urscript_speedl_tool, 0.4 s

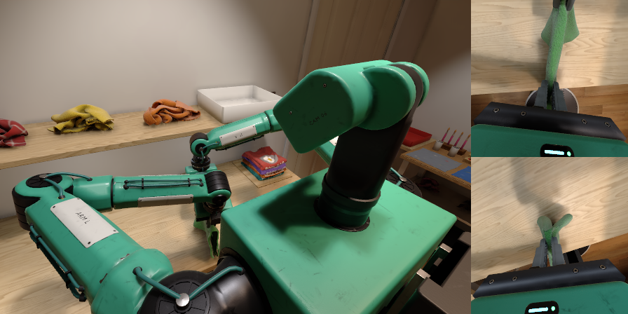R -90 594 709, 4 99 -11, 95 -1 31, 9. L -44 599 571, -8 96 28, 95 0 30, 9. Base. Camera 757, 3 51 86, 100 -7 0

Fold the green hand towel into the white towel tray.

speedl(in_tool([-0.040, 0.028, -0.075, 0.04, 0.00, 0.26]), a=5) # right
rq_move(244) # right
speedl(in_tool([-0.005, -0.016, -0.085, -0.08, 0.01, 0.25]), a=5) # left
rq_move(244) # left
set_base([0.000, 0.000, 0.000])
